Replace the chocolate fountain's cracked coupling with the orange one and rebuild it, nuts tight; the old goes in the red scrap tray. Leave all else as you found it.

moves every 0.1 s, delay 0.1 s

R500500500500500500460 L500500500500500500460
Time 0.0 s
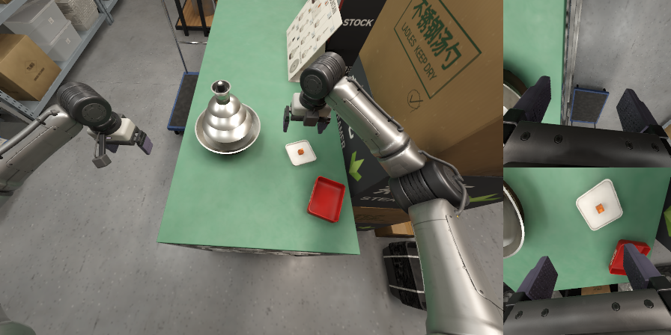C565 R541617337500600500600500495094e595594281 L412623321500600500400500504094e367585253

R504502493502498500460e512498495 L504498501500508500460
R509504482506494501460e530495487 L511494502500522500460
R517508467510489502460e548493476 L519491503500534500500
R524512454513484503460e558501462 L524489503500542500460
R500499501500499500460 L497502501500492500460
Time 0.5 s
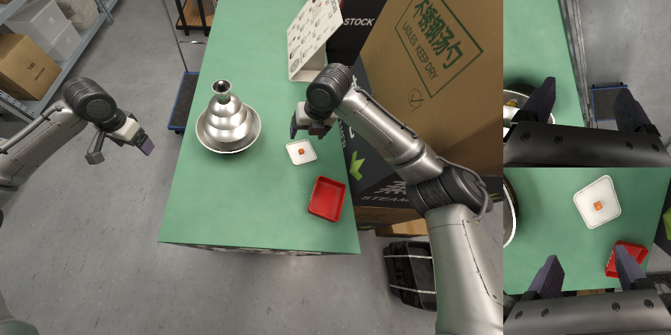C565 R543618332499600505600501501068e603593278 L417620322500600500408500540077e368585256

L486506499500473500466
hold
hold
hold
B500502500
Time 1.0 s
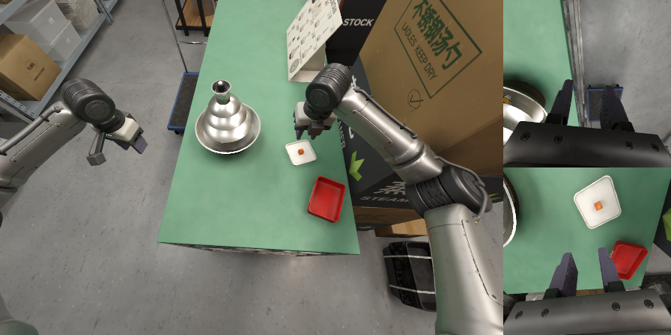C565 R543618332499600506600501502032e603593278 L415621321500600500403500526039e368585255

B500511500
B500526500
B500538500
B500540500
B500530500
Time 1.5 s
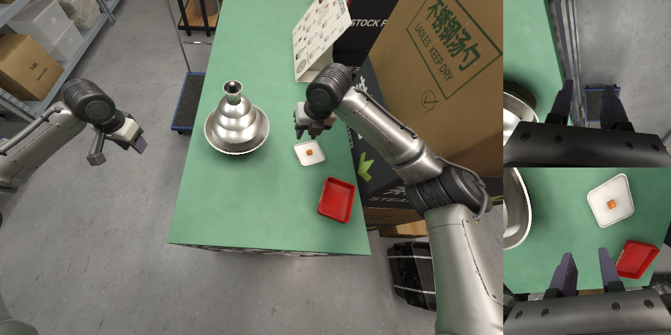C565 R543618332499600506600501502032e605593278 L415621321500600500403500525039e370585255

B500513498
B500501488
B500497470
B500498454
R499500500 B500500448
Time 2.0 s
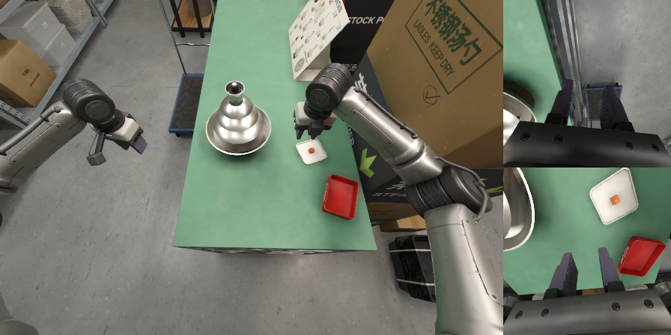C565 R543618332499600506600501502032e601593280 L415621321500600500403500525039e367585253

B500501452
B500500466
L499500500
hold
hold
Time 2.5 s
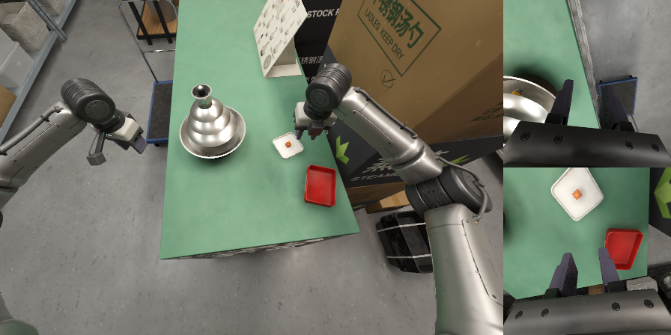C565 R543618332499600506600501502032e603593278 L415621321500600500403500525039e368585255

hold
hold
hold
hold
hold
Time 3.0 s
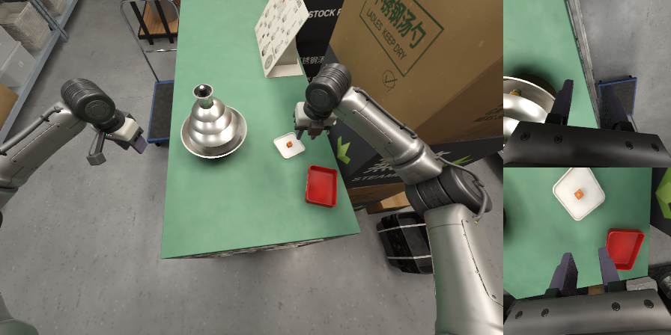C565 R543618332499600506600501502032e603593278 L415621321500600500403500525039e368585255

R500497500 L500497500
R500490500e500491500 L500490500e500491500
R500481500e500482500 L500481500e500482500
R500476501e500477500 L500476501e500477500
R500477500e500477500 L500477500e500478500
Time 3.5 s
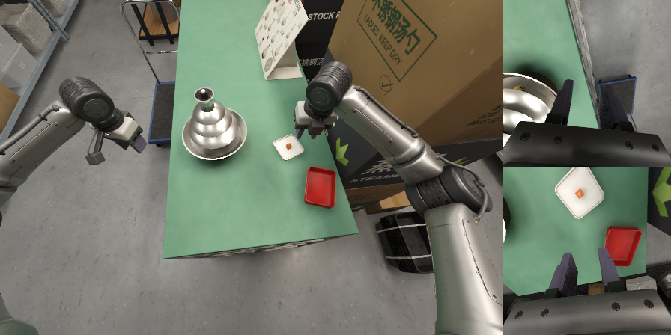C565 R543617332499600506600501502032e603594278 L415620321500600500403500525039e368586255

R500480500e500478500 L500480500e500478500
R500487500e500484499 L500488500e500484500
hold
hold
hold
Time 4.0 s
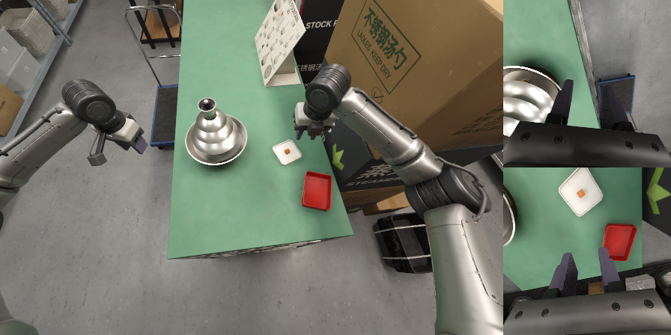C565 R543618332499600506600501502032e603593278 L415622321500600500403500525039e368586255

L500498500
hold
R502502495501498500500e507498497 L502498500500506500500
R507508486504494501500e522495489 L507496501500519500500
R514515474508489502500e536502476 L513494502500532500500
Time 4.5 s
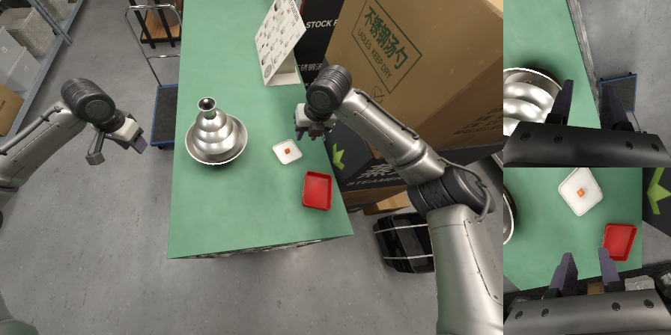C565 R543618331499600507600501504032e604592277 L415621321500600500405500532039e368585255

R521521461511483504500 L517493502500541500500
R524527451513479505500 L519491502500546500500
R525529447515478505500e552517439 L519491502500547500500
R525528447515478505500e548511434 L519491503500548500500
R524527449514478505500e545500432 L518490503500548501500
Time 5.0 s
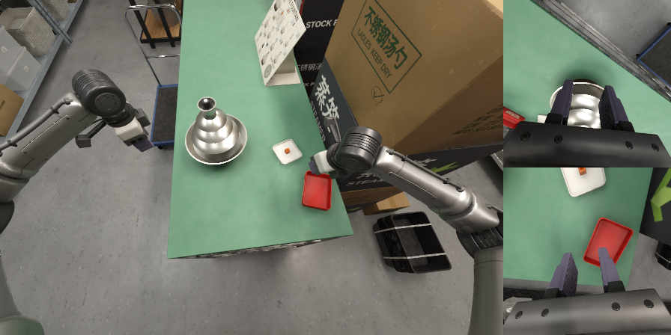C565 R555631308485595527593503538032e628598256 L424616323500600500455500589039e372584261

R521523456512481504500 L518490503501548502500
R516517467509486503500 L518491504503548503500
R509510480506492502500 L517491504505547503500
R504505492502496501500 L516490505506547504500
L516491505507547505500e504492506
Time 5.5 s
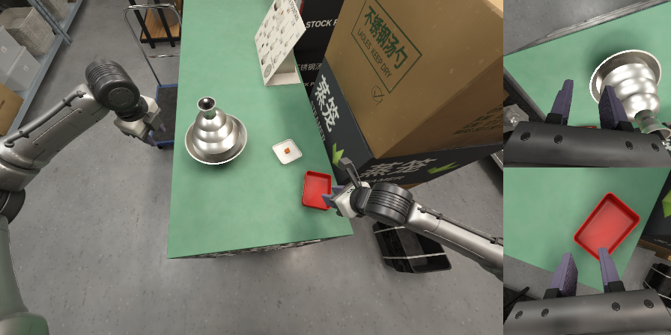C565 R563640291472588538580500561032e645595229 L434611325497600506540495591039e376583267

L517491505509546505500e502491504
L517491505511546505500
L517491504513546506500
L518491505514545506500
L518490505516544506500
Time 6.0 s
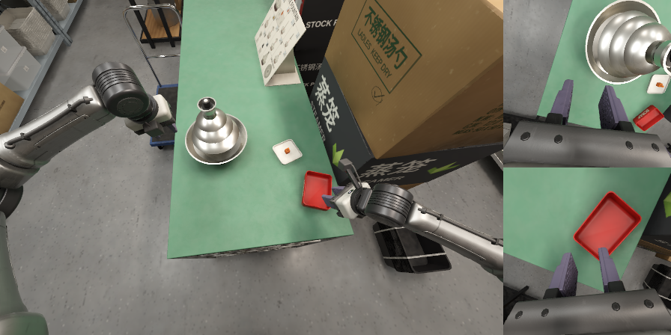C565 R564640291471588537579500561032e645595228 L443607327500596527596492528039e378579269

L519489506522539504500
L521487508531532501500
L522487509537521496500
L521486510540510491500
L520487514539503488500
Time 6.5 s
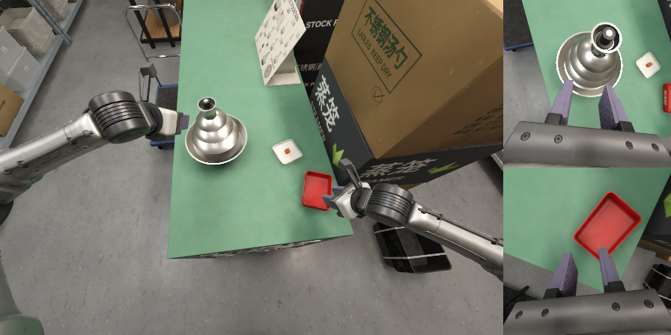C565 R564640291471588537579500561032e645595229 L454600332521571567595500470039e373581264

L520492524533501488500
L519499532524500491500
L515504533513500495500
L509506526
L503504514
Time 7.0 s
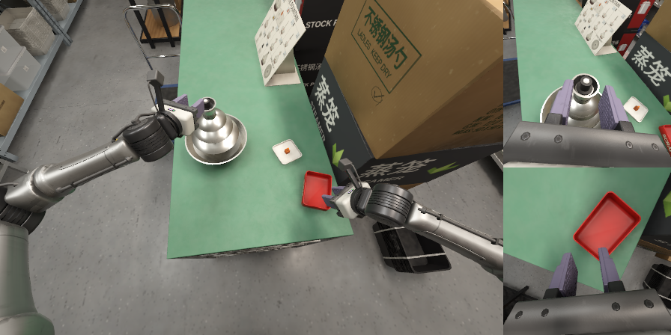C565 R564640291471588537579500561032e645595229 L463599345530532590595501468039e377594263

L500502505
hold
hold
L504505508
L508510515
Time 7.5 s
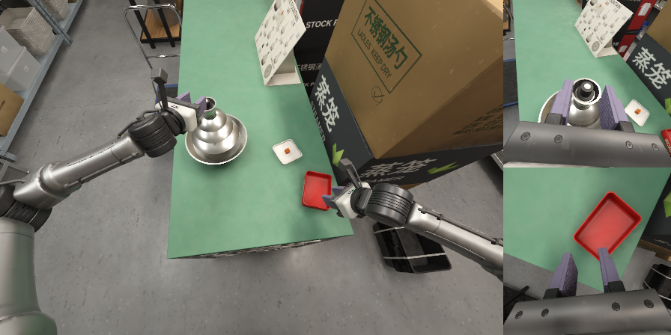C565 R564640291471588537579500561032e645595229 L463600348530532590595500468039e379595265

L510512519
L509511518
L506509516
L504506512
L503503507
